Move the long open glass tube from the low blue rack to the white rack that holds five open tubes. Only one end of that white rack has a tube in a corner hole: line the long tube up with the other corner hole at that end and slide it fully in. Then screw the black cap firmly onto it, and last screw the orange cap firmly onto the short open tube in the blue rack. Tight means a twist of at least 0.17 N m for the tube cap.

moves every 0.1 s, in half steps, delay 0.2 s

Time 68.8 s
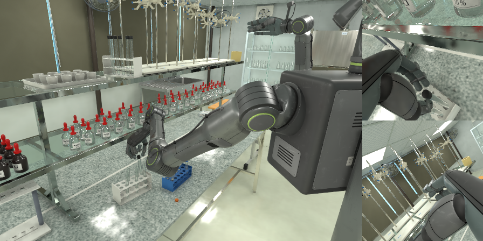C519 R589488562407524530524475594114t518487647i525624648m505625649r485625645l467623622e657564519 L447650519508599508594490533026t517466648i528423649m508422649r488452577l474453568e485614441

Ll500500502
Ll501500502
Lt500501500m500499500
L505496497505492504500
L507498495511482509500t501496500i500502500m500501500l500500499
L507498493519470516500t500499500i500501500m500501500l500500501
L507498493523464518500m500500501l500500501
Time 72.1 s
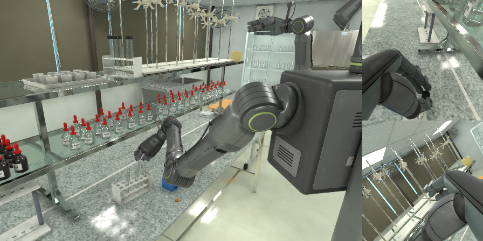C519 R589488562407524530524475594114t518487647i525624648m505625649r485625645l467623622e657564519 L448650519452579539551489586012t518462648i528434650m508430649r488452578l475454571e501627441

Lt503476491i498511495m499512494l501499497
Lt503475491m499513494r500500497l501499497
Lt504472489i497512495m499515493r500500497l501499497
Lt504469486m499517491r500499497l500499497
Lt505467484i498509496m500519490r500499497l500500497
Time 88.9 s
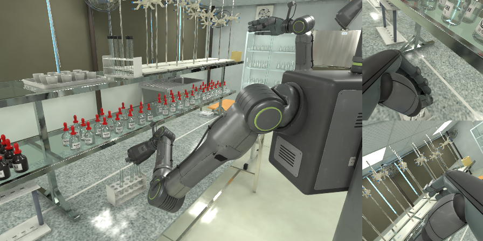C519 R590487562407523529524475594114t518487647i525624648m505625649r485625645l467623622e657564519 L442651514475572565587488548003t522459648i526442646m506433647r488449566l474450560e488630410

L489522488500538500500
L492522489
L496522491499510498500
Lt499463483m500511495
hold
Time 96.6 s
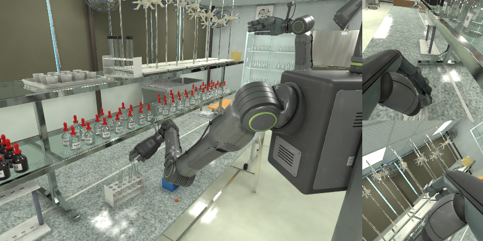C519 R590487562407524530524475594114t518487647i525624648m505625649r485625645l467623622e657564519 L440651515442575530547501589004t520457648i528439648m510433649r488449567l474450561e501626442

Lt499464483i498508497
hold
Li498507497m495523487
hold
L498518494498502497500
L496520491499516498500
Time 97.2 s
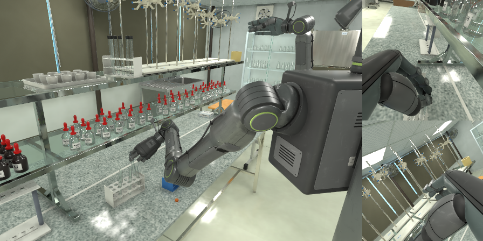C519 R590488562407523530524475594114t518487647i525624648m505625649r485625645l467623622e657564519 L440651515442575530547500588003t520457648i528440648m510433649r488449567l474450561e501627441

L495522486502532499500t503463483i496513494m497518491
L493522483503546500500
L493522483504548502500
L493522486503536500500
L495522489502522499500
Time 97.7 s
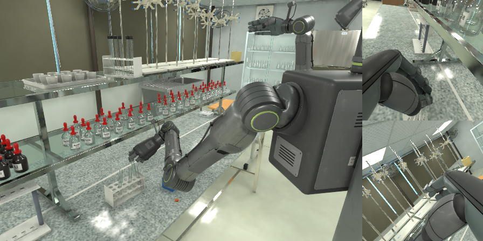C519 R590487562407523529524475594114t518487647i525624648m505625649r485625645l467623622e657564519 L440651515446574540560500580003t521458648i528440648m508434648r488449567l474450561e499631431

hold
L498522494
L498522494498502497500
hold
hold
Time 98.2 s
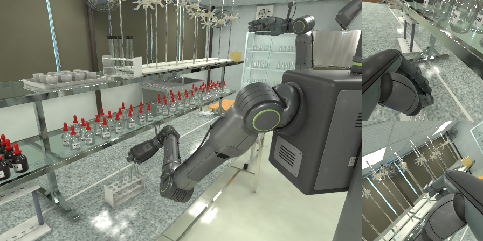C519 R590487562407523529524475594114t518487647i525624648m505625649r485625645l467623622e657564519 L440651514451573548570500571003t523459649i527440648m508435648r488449567l474450561e498632426

L494522492500516497500
L492522489502530499500
L491522487502530499500
hold
hold
L497522495
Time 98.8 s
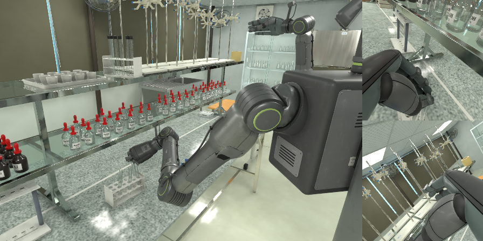C519 R590487562407523529524475594114t518487647i525624648m505625649r485625645l467623622e657564519 L440651514456572554578500563003t523459649i527441647m508436647r488449567l474450561e496633419

hold
hold
L493524490500518497500
L491524487502532499500
L490524485502532499500
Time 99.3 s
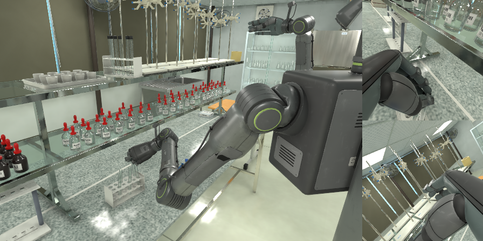C519 R590487562407523529524475594114t518487647i525624648m505625649r485625645l467623622e657564519 L440651514458572556580501560003t523459649i527441647m508436647r488449567l474450561e495633418

hold
hold
hold
L494524495
L495524493
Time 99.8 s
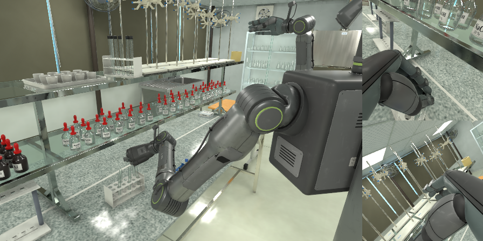C519 R590487562407523530524475594114t518487647i525624648m505625649r485625645l467623622e657564519 L439651513465570562587501548003t523460649i527441647m508436647r488449567l474450561e492633410

L495524493498504497500
L493524490499516498500
L490526490500530497500
L490526490500528497500
L493524490
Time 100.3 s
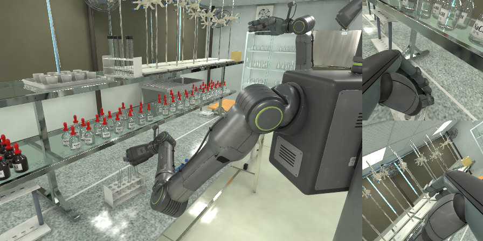C519 R590487562407523529524475594114t518487647i525624648m505625649r485625645l467623622e657564519 L439651513469570565590501543003t522459649i527441647m508436648r488449567l474450561e490632406

hold
hold
L497524495
L497524495498500497500
hold
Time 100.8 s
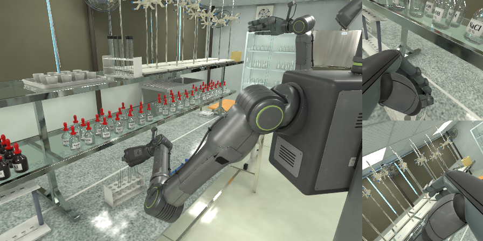C519 R590487562407523530524475594114t518487647i525624648m505625649r485625645l467623622e657564519 L439651513474569568594501535003t522459649i527441647m508436648r488449567l474450561e488631402

hold
L493528490499516498500
L489530488500532500500
L485532486500546500500
L485532486502548499500
L488530486500536497500
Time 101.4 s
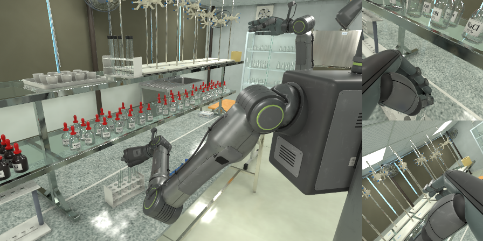C519 R590487562407523529524475594114t518487647i525624648m505625649r485625645l467623622e657564519 L439651512481568571597503523003t523459649i527441647m508436647r488449567l474450561e484629396

hold
L493530490498510497500
hold
hold
hold
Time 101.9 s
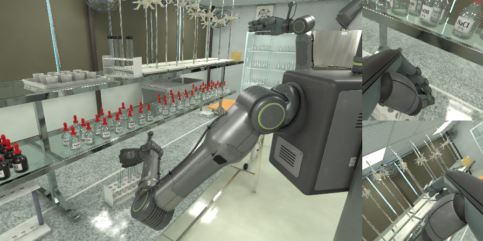C519 R590487562407523530524475594114t518487647i525624648m505625649r485625645l467623622e657564519 L438651512492566574600504508003t524460649i527441647m508437647r488449567l474450561e480626389

L502508496
L508488501t498470488i498509495m499511495
L508484501t499489497i499503498m499504498
Lt501500500i500499500m500500499
Lt502501500m500501499
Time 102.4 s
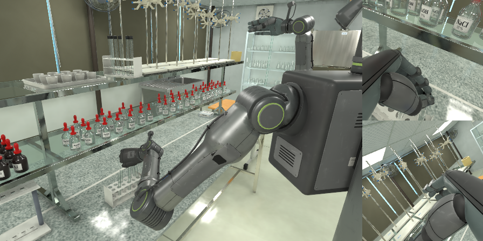C519 R589488563407524529524475594114t518487647i525624648m505625649r485625645l467623622e657564519 L439651512493567573600503508004t522459649i528440647m508435648r488449567l474450561e479625389

Lt502501500i500499501m500500499
L508492497t501501500i500499500
R508500497 L504496499t501503500i500496500m500498500
Lt498505499i501489500m501493500r500501502l501502502
Lt496505499i501484501m500487501r501504504l500501503
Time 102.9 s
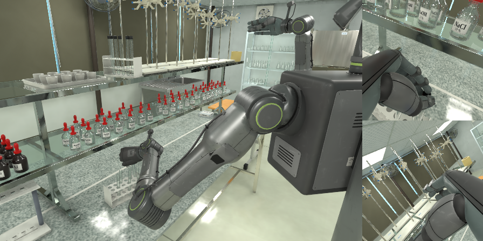C519 R589487562407524530524475594114t518487647i525624648m505625649r485625645l467623622e657564519 L439650512494568573600502507009t524462649i528439647m507434647r488449567l474450561e479625389

R500498497 L502498499t495502499i500483501m500487501r500502507l501502507
Lt496500500i499487501m500490502r500501505l500501505
Li499498501m500499501r500500503l500500504
Li500504501m500504501r500500502l500500502
Lm500505500r500500502l501500502
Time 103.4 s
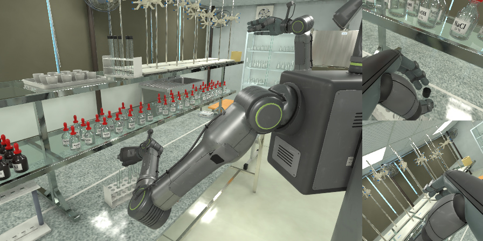C519 R589487562407524530524475594114t518487647i525624648m505625649r485625645l467623622e657564519 L439650513494568573600502507030t519466648i528418649m508418649r488452574l474452568e479624389

Lr500500503
Li500501500l501500501
Lr500500502l500501501
Ll500501501
hold
hold
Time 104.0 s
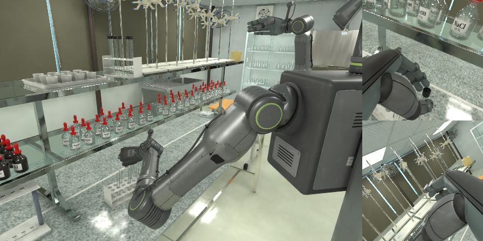C519 R589487562407524529524475594114t518487647i525624648m505625649r485625645l467623622e657564519 L439650513494568573600502507025t519466648i528423650m508423649r488452578l474453571e479625389

L504474488
L507454478
L515444470496502501500
L530456467490504500500
L556488468478506500500
L583520472468508500500
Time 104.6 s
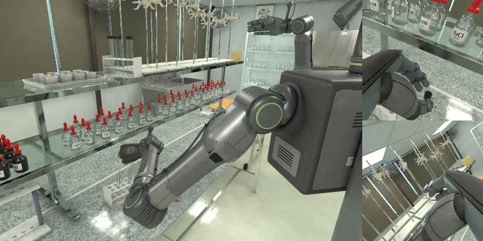C519 R589487562407524529524475594114t518487647i525624648m505625649r485625645l467623622e657564519 L441643509494569572600502506025t519466648i528423650m508423649r488452578l474453571e475621386

L602544475461512500500
L611558477457512501500
L615564476454514500500
L617566475454514500500t499501500i500499500m500499500
L618566477454514500500i500498500
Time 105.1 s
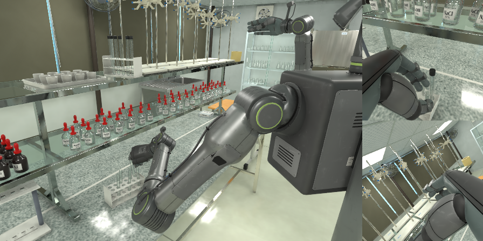C519 R589488563407524530524475594114t518487647i525624648m505625649r485625645l467623622e657564519 L458651503497584554600504499025t519466648i528423650m508423649r488452578l474453571e485630389

L618566477454514500500
L619568478454512500500
L620568477454512500500
L619568478454512500500
L616568478456512499500
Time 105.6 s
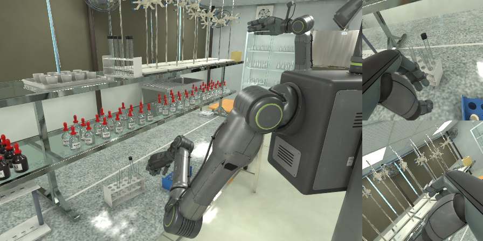C519 R589487562407524530524475594114t518487647i525624648m505625649r485625645l467623622e657564519 L483667496500597523599503488027t518467648i528421650m508422649r488452578l474453571e510644398

L600574479461512500500
L581582483468510500500
L552590488
L530592491
L514568495
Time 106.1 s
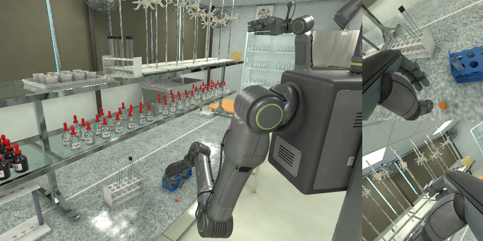C519 R589487562407524530524475594114t518487647i525624648m505625649r485625645l467623622e657564519 L499681492500600501598500482028t518467648i528421650m508422649r488452578l474453571e534651403

L505538497
L502514499500500500500
hold
hold
hold
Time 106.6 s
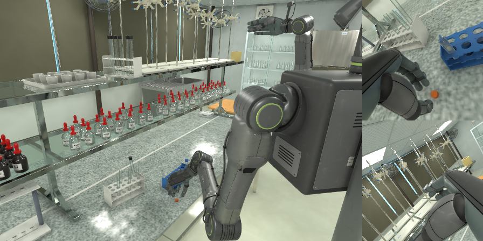C519 R589487562407524530524475594114t518487647i525624648m505625649r485625645l467623622e657564519 L500690491500600500598500481028t518467648i528421650m508422649r488452578l474453571e538652401

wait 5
L495510503t500497500i500504500m500503500
L491522508t500494499i500503499m500503499r500500499l500500499
L490532510t500497500i500502500m500502500r500500501l501500500
L491532508i500501500m500501500r500500501
L496528505t500501500i500501500l500500501
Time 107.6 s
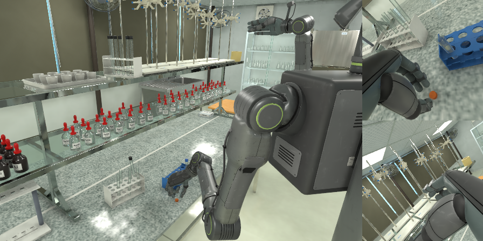C519 R589487562407524530524475594114t518487647i525624648m505625649r485625645l467623622e657564519 L499694492500600500598500481021t518463648i528424649m508424649r488452578l475453570e537652402

L500524503
L500518500
L502512499
hold
hold
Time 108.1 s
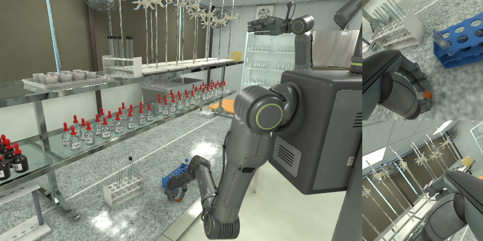C519 R589487562407524530524475594114t518487647i525624648m505625649r485625645l467623622e657564519 L498698493500600500598500481021t518463648i528425649m508425649r488452579l474453571e537651402

hold
Lt500497500i500503500m500504500
Lt500495500i500504500m500505500
Li500505500m500505500
Lt500495500i500505500m500505500
Lt500495500i500505500m500505500
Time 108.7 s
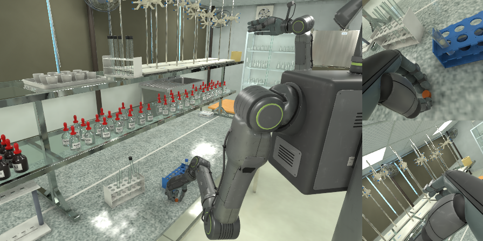C519 R589487562407524530524475594114t518487647i525624648m505625649r485625645l467623622e657564519 L498698493500600500598500481014t518460648i528429649m508430649r488452579l474453571e537651402

Lt500499500i500505500m500501500
Lt500495498i500501499m499502498r500500499l501500499
Lt501493498i499501499m499503498r500500497l501500497
Lt501492498i499502499m500504499r500500496
Lr500500496l500500497
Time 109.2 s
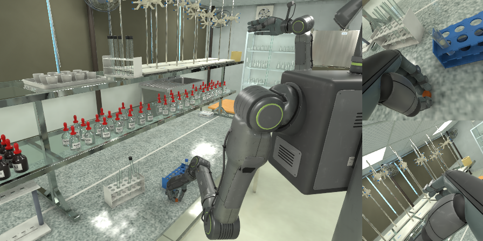C519 R589488562407524530524475594114t518487647i525624648m505625649r485625645l467623622e657564519 L498698493500600500598500481010t518460648i528431649m507432649r488452577l475453569e537651402

Lm500503499r500500497l500500497
hold
Lt500493498r500499498l500499498
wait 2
L502476499501498502500r499499499
L501452502504494502500
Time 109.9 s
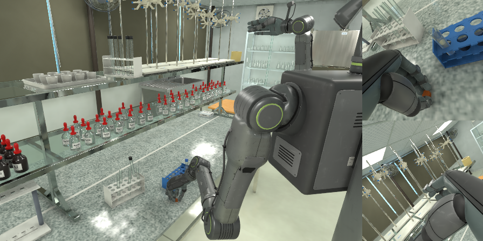C519 R589487562407524530524475594114t518487647i525624648m505625649r485625645l467623622e657564519 L498698493500600500598500481010t518459648i528432649m507432649r489452572l474452565e537652402

L503420508509484506500
L503398515513474508500
L506386520515464511500
L507384527516458513500
L506396544517456515500
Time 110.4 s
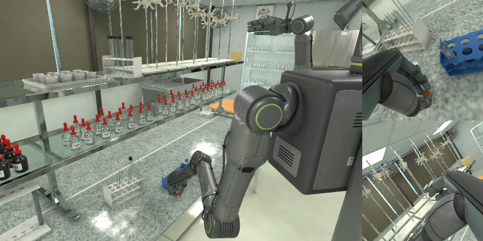C519 R589487562407524530524475594114t518487647i525624648m505625649r485625645l467623622e657564519 L498684495496600506600504493010t518459648i528432649m507432649r488451572l474452565e538651406

L506412561517458515500
L506442571516462513500
L506468569512468511500
L505488550507478507500
hold
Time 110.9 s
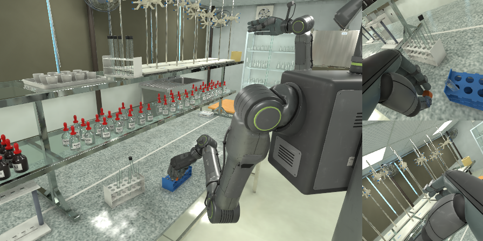C519 R589488563407524530524475594114t518487647i525624648m505625649r485625645l467623622e657564519 L499669505486598514598511519010t518459648i528432649m507432649r488451572l474452565e542648423

L501496509502496503500
hold
hold
hold
hold
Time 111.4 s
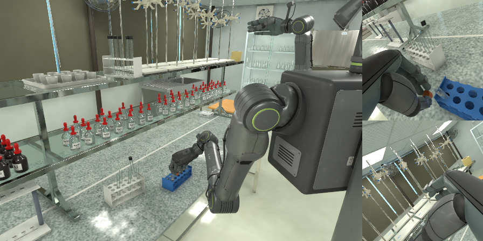C519 R589487562407524530524475594114t518487647i525624648m505625649r485625645l467623622e657564519 L499668510482597515596514526010t518459648i528432649m507432649r488451572l474452565e543647427

hold
L489500508504500495500
L475504517505500489500
L469506522506500488500
L472510519505502489500
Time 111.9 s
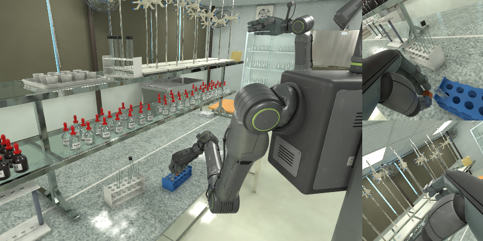C519 R589487562407524530524475594114t518487647i525624648m505625649r485625645l467623622e657564519 L498669511483597516596512526010t518459648i528432649m507432649r488451572l474452565e540646427

L482514513
L493514507
R505498497 L500510503
hold
L502502499
